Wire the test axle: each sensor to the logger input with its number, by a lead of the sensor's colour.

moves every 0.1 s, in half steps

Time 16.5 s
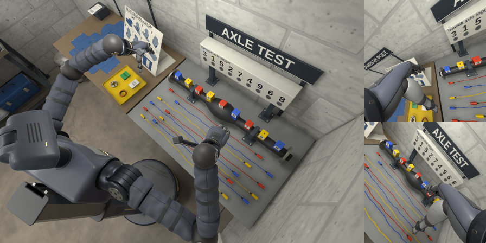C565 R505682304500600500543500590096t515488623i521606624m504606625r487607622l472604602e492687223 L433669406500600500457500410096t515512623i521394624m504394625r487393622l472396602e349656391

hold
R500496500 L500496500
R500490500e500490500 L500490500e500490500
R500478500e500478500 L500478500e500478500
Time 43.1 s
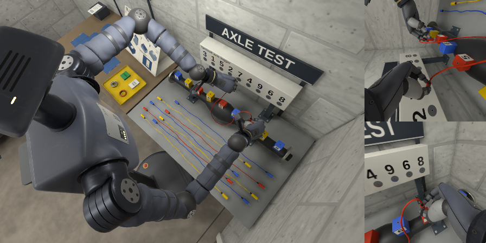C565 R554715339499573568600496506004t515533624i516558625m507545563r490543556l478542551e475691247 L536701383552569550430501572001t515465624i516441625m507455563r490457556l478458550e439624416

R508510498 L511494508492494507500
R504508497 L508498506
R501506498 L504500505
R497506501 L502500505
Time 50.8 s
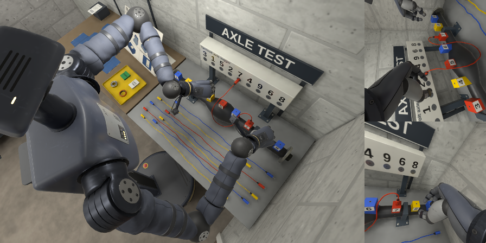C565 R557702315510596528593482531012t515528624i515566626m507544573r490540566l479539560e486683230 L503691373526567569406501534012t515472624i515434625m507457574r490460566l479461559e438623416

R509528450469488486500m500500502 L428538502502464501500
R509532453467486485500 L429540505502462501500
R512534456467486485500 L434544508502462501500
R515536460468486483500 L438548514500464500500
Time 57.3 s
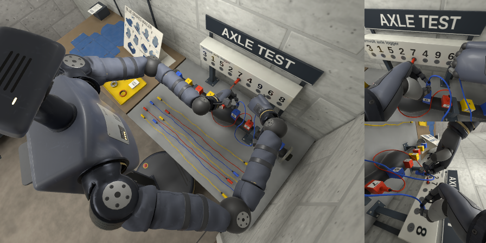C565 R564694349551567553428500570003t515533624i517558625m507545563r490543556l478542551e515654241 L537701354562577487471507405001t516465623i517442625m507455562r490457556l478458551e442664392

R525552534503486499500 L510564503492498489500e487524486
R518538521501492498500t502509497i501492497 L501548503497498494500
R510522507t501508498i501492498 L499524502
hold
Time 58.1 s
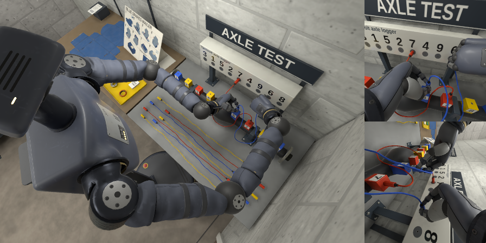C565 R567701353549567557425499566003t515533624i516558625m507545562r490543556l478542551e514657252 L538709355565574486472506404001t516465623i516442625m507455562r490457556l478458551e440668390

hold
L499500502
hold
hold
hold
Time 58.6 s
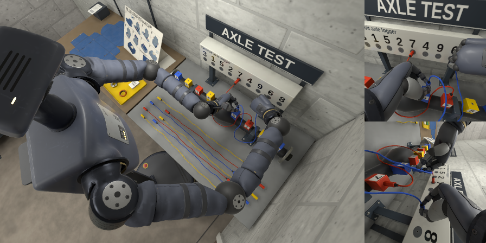C565 R567701353549567556425499566003t515533624i516558625m507545562r490543556l478542551e514657252 L538709355565574486472506404001t516465623i516442625m507455562r490457556l478458551e439668390

R500500504495500504500 L498504504504500497500
R501500507491500509500 L496510507507500495500
R502498510 L496512507
R502500508496500503500 L498508504
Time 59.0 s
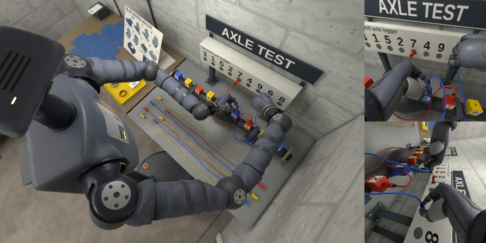C565 R567701354546571554425499566003t515533624i516558625m507545562r490543556l478542551e515655255 L537711356567573488473510404001t516465623i516442625m507455562r490457556l478458551e439669390

R504498505 L500506500
R505498503 L501506498
R504500505 L501506498
L500504500
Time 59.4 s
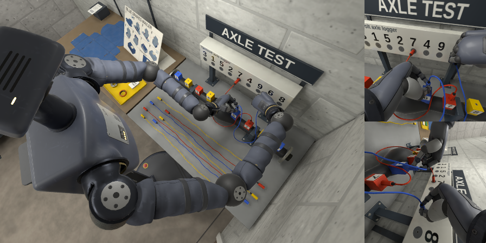C565 R568701355546571553425499566003t515533624i516558625m507545562r490543556l478542551e515654258 L537712356567573488473510404001t516465623i516442624m507455562r490457556l478458551e439669389

R501500503 L499504502
hold
L500502500
hold
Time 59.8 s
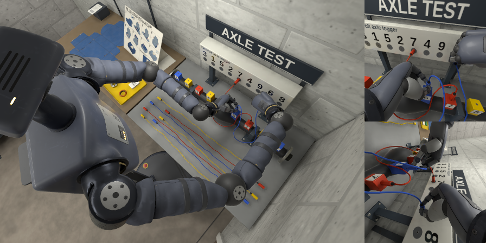C565 R568701355546571553425499566003t516533624i516558625m507545562r490543556l478542551e515654258 L537712356567573488473510404001t516465623i516442624m507455562r490457556l478458551e438669389

R504500502 Lt501482494i503518493
R504500505t500509497i501491496 L502506501t501481493i503519492
R507500508t500510497i502490496 L502510501i504520492
R510502510500502500500t500513496i502488495 L502514501
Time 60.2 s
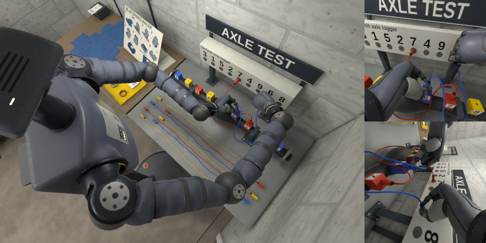C565 R569701355546571553425499566003t516533624i516557625m507545562r490543556l478542551e515654259 L537713356567573488473510404001t516464624i519442625m507455562r490457556l478458551e438670389

R512502511t500515495i502486495 L502518501499500502500
R510502510t500517494i502484494
Rt500519493i503482493
Rt501521492i504480491 Lt502481493i497520491
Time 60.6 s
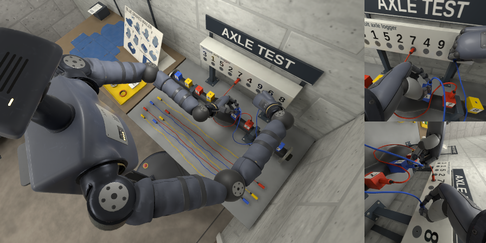C565 R569701356546571553425499566002t516534624i516557625m507545562r490543556l478542551e515653261 L537713355567573488472509404001t516464623i523443625m507455562r490457556l478458551e438670389

hold
L502510508t503479492i498521490
L502508513t503478491i498522489
L501506514t504478491
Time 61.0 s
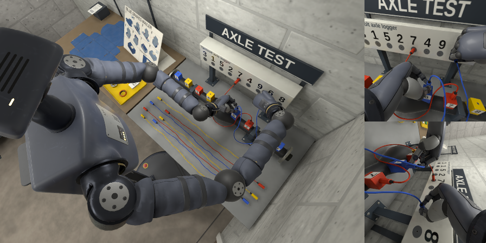C565 R569701356546571553425499566002t516534624i516557624m507545562r490543556l478542551e515654261 L537714356567573488472509404001t517465624i516443624m507455562r490457556l478458551e438670389

L502508510i504521491
R506500506501500498500 L501512507501500503500
L502512505
Lt499478491
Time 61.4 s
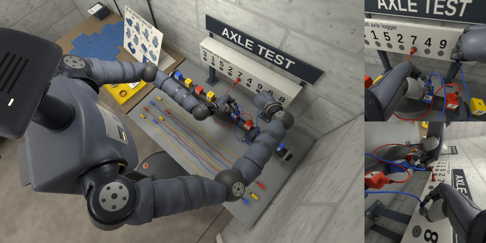C565 R569701356547571553425499566002t516534624i516557624m507545562r490543556l478542551e515654261 L537714357566574488472510404000t520464623i517443624m507455562r490457556l478458551e438670389

hold
hold
Rt501527489i505475488 L501504503500500500500t499489496i502511496e503496504
R507502508t501528488i505474487 L500496500t501500500i500501500
R510502512i505473486 L504488497497500501500t500502500i499499500
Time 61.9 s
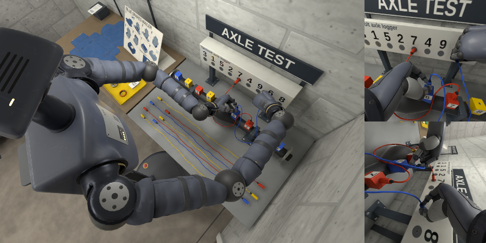C565 R570701356546571553425499566002t516534624i516556624m507545562r490543556l478542551e515654261 L537714357567574488472510404002t519465624i517442625m507455562r490457556l478458551e438669390

R513500514 L507482495495500502500t500502500i499498500
R514500516 L509480496495500502500
R514500516 L509482496495498502500
R514502516 L507490499i500499500
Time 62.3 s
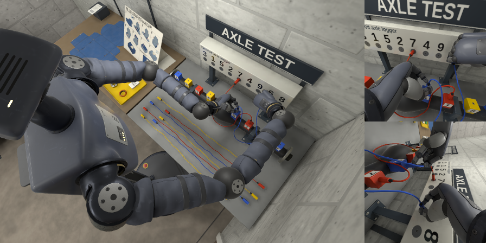C565 R570701357546571553425499566001t518534624i517556625m507545562r490543556l478542551e515653263 L537709355566574486473506404004t519467624i516440625m507455562r490457556l478458551e439668390

R515502515503502499500t501528487 Lt499502500i500498500m500501504r500502504l500501503
Lt498502500i500498500m500500504
Lt497502500i500498500m500503505l501503504
Li499498500m500502505r500501505l501501504
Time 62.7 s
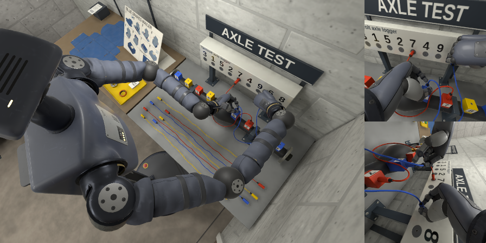C565 R570701357546571553425499566001t518535623i517557625m507545562r490543556l478542551e514653264 L538709355566574486473506404007t518469624i516438625m507456566r490459559l478460554e439668390

Lt498501501m500501504
L506506506m500500503r500501504l500500503
L510508507r500500502l500501502
R509502509 L508506506t499500500m499500502r500500502l500500502
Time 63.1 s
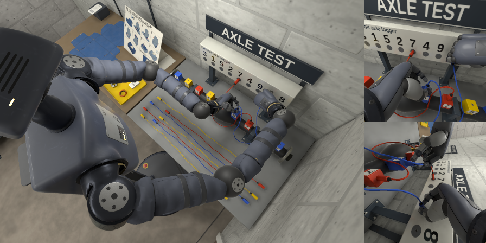C565 R571701358546571553425499566001t518535623i517557625m507545562r490543556l478542551e515653264 L538709355566574486473506404008t516470625i515436625m507458571r490460564l478461558e439668390

Lm499500502r500500502
hold
Lm500499502l501500501
hold
R505502507t500523491i503478490 L504502502t500495500i500504501
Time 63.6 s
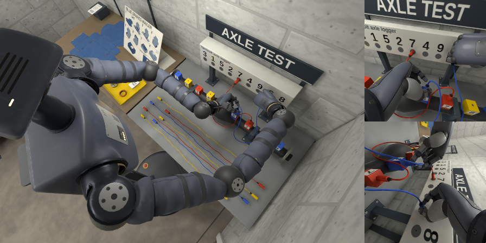C565 R571701358546571553425499566001t518535623i517557625m507545562r490543556l478542551e514653264 L538710355566574486473506404008t515470625i515436625m506457574r490460566l479461560e439668390

R500500500500500500500t499519493i502482492 L505498498499500502500
R499500497t499510497i501491497 L504498497t500495500i501505500
R498500499t501500500i501500500 Lt500495500i501507500
Rt501499500i501501500 L498502499t500495500i501507500
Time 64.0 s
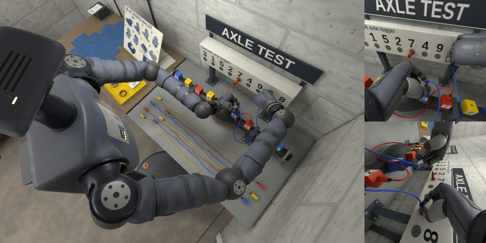C565 R570701358546571553425499566004t518532624i517558625m507545562r490543556l478542551e515654262 L539709355565574485473505404000t515463625i516443626m506457574r490460566l479461560e440668389

Rt501498500i501502500 Lt500495500i501507500
Rt501498500i500503500 Lt500498499
Rt501497499i500503500 Lt500494498i501508497m500500499r500500498l500500499
Lt501486495i502514495m500500497r500500497l500500497
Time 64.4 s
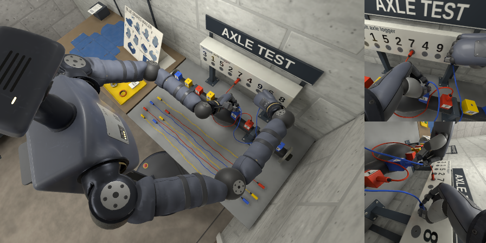C565 R570701358546571553425499566009t519530624i517561625m507545562r490543556l478542551e515654262 L539709355565574485473505404000t515464625i517448626m506457573r490460565l479461559e440668389

Rt499499500i499502500m500499502r500499502l500499501 Lr500500497
Rt498499500i499503500m500499506r500498504l500498504 L499504502t501486496i502510496m500500497r500500497l501500497
Rt497499501m500500507r500497505l501497504 L497510505t500489498i501507498m500500497r500500497
Ri499502501m500500507r500499506l501499505 L494516506501500503500t500488497m500500497r500500497l500500498
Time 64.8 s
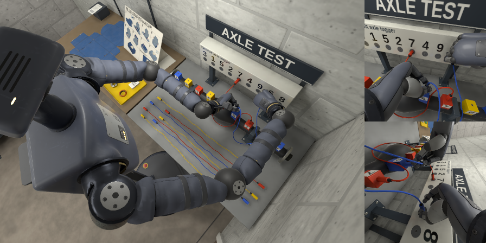C565 R570701357546571553425499566011t516528624i516564625m507544569r490540560l478539555e515654262 L539710355566574485473505404000t516465626i517450625m506457569r490460561l479461556e439668389

R502500501m499500505 L495522504t500486496i501508497m500500497l500500498e499500502
Rt499500500i499501500m499499504r500501503l500500503 L498528504500500504500t499485496i501510497m500500497r500499498l500499498
Rm500500502r500500502 L498536504t499484496i502512496m500500497r500499498l500499498
Rr500500502l500500502 L496540503499500506500t499484495i502513495r500499498l500499498
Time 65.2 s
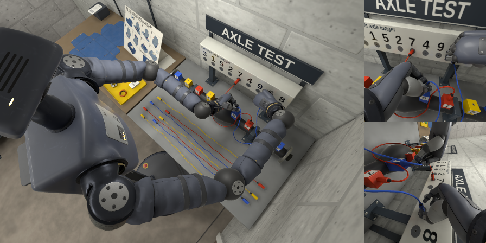C565 R570701357547571553425499566012t515528624i515566625m506543573r490541564l478539558e515653262 L538711356566574485473505404000t518463626i517449626m506457565r490459559l479460553e440668390

Rm500500501 L495546502t498482494i502514495m500499498r500499498
Rr500499501l501500501 L496544500501500507500m500499498l500499499
Lr499499498l500499499
Lm500499499
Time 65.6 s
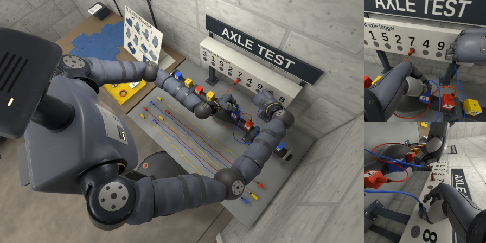C565 R570701357547570554425499566012t515528624i515566625m506543574r490540566l479539559e515653262 L539712356566574486473506404000t519461626i516448626m506455563r490458556l478458551e440669389

hold
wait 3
R507504504
R509506505
hold
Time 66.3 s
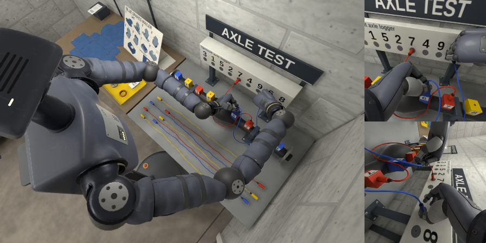C565 R570701357547571553425499566012t515528624i515566625m506543574r490540566l479539559e515653263 L539712356566574486473506404000t519461626i516448626m506455563r490458556l478458551e440669389

hold
hold
L493536501t497483494i503516494r500499499
L493532501499500506500i503517493
Lt497482493
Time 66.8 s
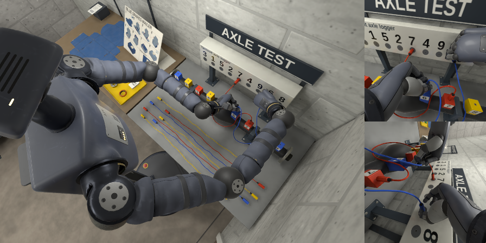C565 R570701358547571553425499566012t515528624i515566625m506543574r490540566l479539559e514653263 L538712356565574486473505404000t521461625i520448626m506455563r490457556l478458551e439669389

L496534500499500506500
L496538500
L495542502
L495546502500498509500
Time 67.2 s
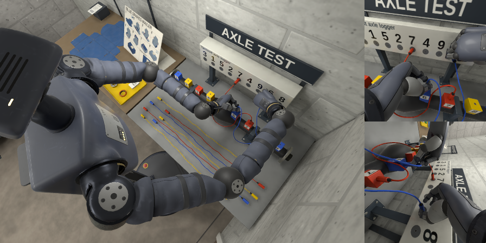C565 R570701357547570554425499566012t515528624i515566625m506543574r490540566l479539559e514653263 L538712356566574485472505404000t522460625i521447626m506455563r490457556l478458551e439669389

L495548502
L495550502
hold
hold
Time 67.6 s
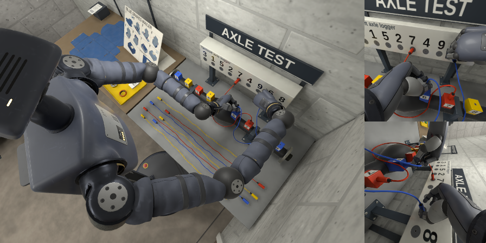C565 R570701357547570554425499566012t515528624i515566625m506543574r490540566l479539559e514653263 L538713356566574486473505404000t522459625i521447626m506455563r490457556l478458551e439669388

L496536503499500506500t494487495i498517493m500500501r500500501
L497524501t494496498i498508497m500501505r500501504l501501503e500498500
L497514501500500504500t494507499i499494499m500500506r500502508l501502507e501496503
L494504499499500502500t496510500i499489500m500502508r500501505l500502505
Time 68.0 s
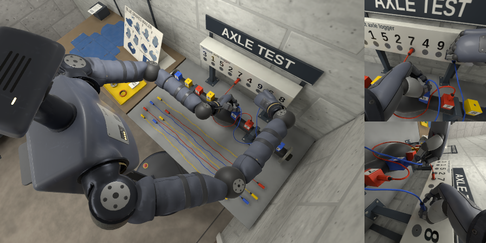C565 R571702358546571553425499566012t515528624i515566625m506543574r490540566l479539559e514653263 L539712356565574486473505404000t520462624i518446625m506455568r490459562l479460556e440668389

L496502498t495511500i498487499m500501507
L498500499t495509500i498490499r500500502l500500502
Lt498503500i499496500
L500498500t500499500i499500501r500500502
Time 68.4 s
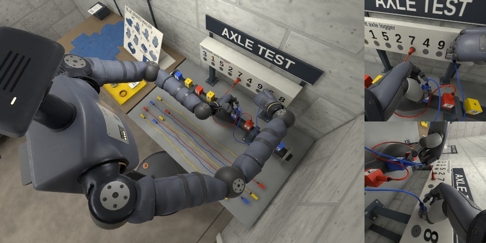C565 R571701358546571553425499566012t515528624i515566625m506543574r490540566l479539559e515653263 L538712356565574486473505404012t514472624i515434625m506457574r490459564l478461558e439669389

L500494500i500502501r500500502l501500501
L498488499
L499490497r500501501
hold
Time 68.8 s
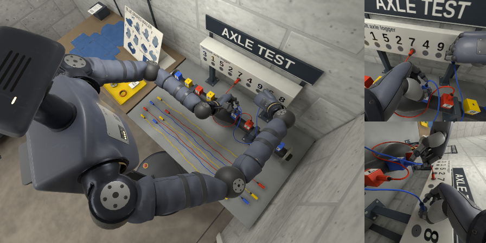C565 R571701358546571553425499566012t515528624i515566625m506543574r490540566l479539559e514653263 L538711355565574486473505404009t515470624i516436626m506457574r490460566l479461559e440668389

hold
hold
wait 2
L496498498
L494498494
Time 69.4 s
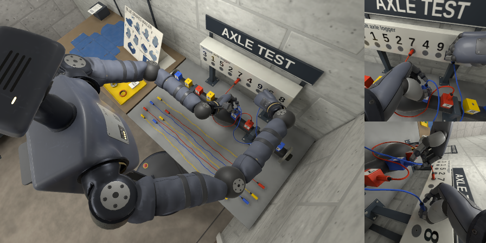C565 R571701358546571553425499566012t515528624i515566625m506543574r490540566l479539559e514653263 L538710355565574486473505404009t515470624i516436626m506457574r490460566l479461559e440668389

L496498495
hold
hold
hold
L502502505t500495500i500506500
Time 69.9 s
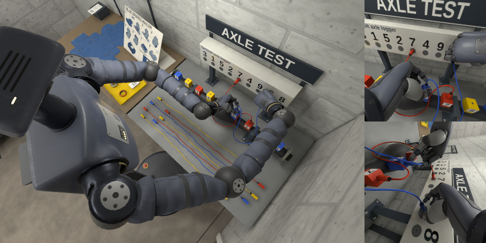C565 R571701358546571553425499566012t515528624i515566625m506543574r490540566l479539559e514653263 L538710355565574486473505404009t515470624i516436626m506457574r490460566l479461559e439669389

L504504509
L502504508t500495500i500506500
L501504503t500496500i501506500
L499508502t500496500i501506500
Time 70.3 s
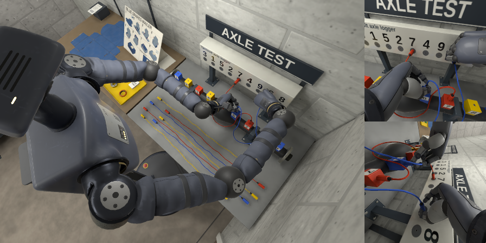C565 R571701358546571553425499566012t515528624i515566625m506543574r490540566l479539559e514653263 L538711356565574486473505404000t515464625i516444626m506457574r490460566l479461559e439669389

L497512501t500499500i501507499
L497518501499502502500t500497499i501505498
L497526501500500504500t499492497i501508496m500500497r500500497l500500498
L496532500t499488496i502511495e500502496
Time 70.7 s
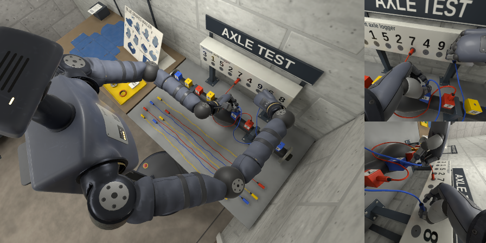C565 R570701358547571553425499566012t515528624i515566625m506543574r490540566l479539559e514653263 L538712356565574485473505404000t518463624i517445626m506456572r490460564l479461558e439669389

L496540500501500507500t497491497i501510496m500500497r500500497l501500497
L495546502t498495498i501508497m500500497r500500497
L496552500500500509500m500500497r500500497l500500498
L496554500
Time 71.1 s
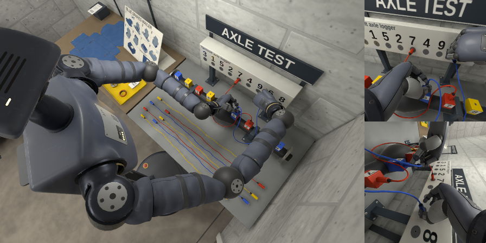C565 R570701357547570554425499566012t515528624i515566625m506543574r490540566l479539559e514653263 L538712356566574486473506404000t520463624i518444625m506456569r490460561l479461555e439669389

hold
Lm500500499r500499499l500499499
hold
R503498499 L501508498t499490497i501512496m500499498r500499499l500499499
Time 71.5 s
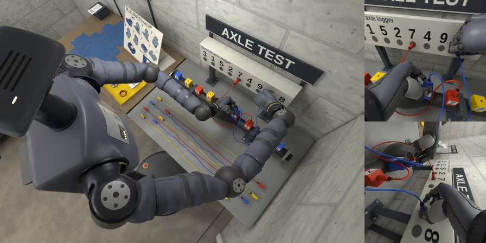C565 R571702358546571553425499566012t515528624i515566625m506543574r490540566l479539559e514653263 L538718356563576485473504404002t517466624i516442626m506456567r490459560l478460554e439670388

R493486492500502500500 L496498498500500500500t501488497i501512496m500499498r500499498l500499498
R488474484500504500500 L496490498t501490497i501510497r500499499
R482462479500508500500 L498490499499502497500t500497499i501504499m500501501r500500501l500501500
R472452471500510500500 Lt500501500i501500500m500501501l500501501
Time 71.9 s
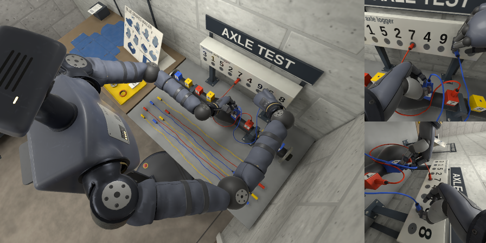C565 R568696354549571551428499570012t515528624i515566625m506543574r490540566l479539559e515653255 L538717356564576485472504404003t516467625i516441626m506456567r490459559l478460553e438670389

R461450459500516500500e510482410 L496494498500500500500t501502500i501498500r500501501
R457456445500524500500 L494494499t501503500i500497500l500500501
R458476439500528500500 L488484501t501504500i500496500
R460496440500530500500 L481466501t499504500i499494499m500500502r500500502l501501502
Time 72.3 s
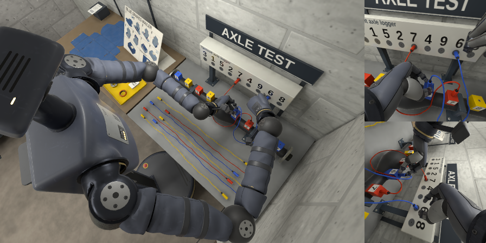C565 R560688342558571541442500581012t515528624i515566625m506543574r490540566l479539559e516649235 L536714356563576485472504404008t517470625i516437626m506456567r490460560l478460554e438670390

R462512443500530500500 L481440501503502504500i499496499m500499504l501501503e502478526
R465520447500530500500 L478422502505502507500t498501500m500499504r500500502l501501503e510468528
R468524449500532500500 L458426507511504513500m500499503r500500502e503470533
R472526446501532498500 L431444515517504516500m500500502r500500502l500500502e485478540
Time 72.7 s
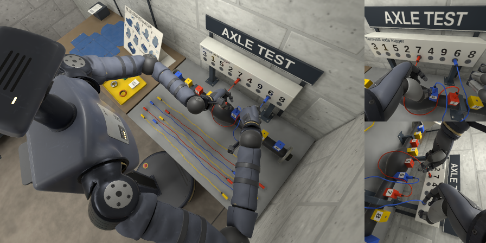C565 R553693330566570527462500592012t515528624i515566625m506543574r490540566l479539559e512650221 L528700357558581488470508405012t515472625i515434625m506455571r490460563l479461557e438665396

R473524445501532498500 L409476522519506515500m500500502r500500502e466486543
R472526446500534500500 L399506528521506516500r500500502l500500502e452494543
R475530450498534499500 L393524531521506516500r500500502e446500541
R480534453499532497500 L393526534520504513500m500501501e445500539
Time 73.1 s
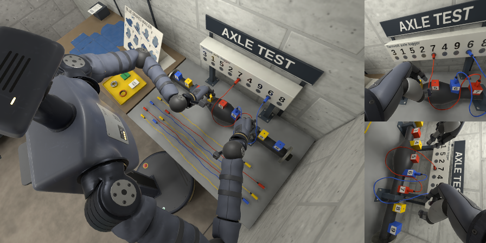C565 R548698318571570511485501599012t515528624i515566625m506543574r490540566l479539559e503659213 L506700363549587499464519408012t515472625i515434625m506456573r490460566l479461560e429663405

R485536456499532497500 L393528534522504514500e444498536
R488542459501532498500 L394528532521506516500m500501501e442496532
R492548464501532498500 L397530531520506518500e443494531
R495552470498532499500 L398532534521506520500e446492528
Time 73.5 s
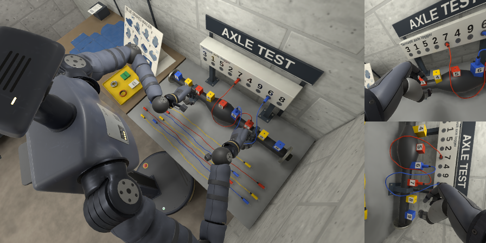C565 R546708309572569494508500600012t515528624i515566625m506543574r490540566l479539559e493668211 L484707370539592510458528414012t515472625i515434625m507457574r490460566l479461560e417662412

R501558473498534499500 L405536538521506525500e453490525
R505562478499534497500 L415538541521504529500e456490522
R509564480499532497500 L429540539518504534500e466488516
R509564480498532499500 L439540538515504535500e477488513
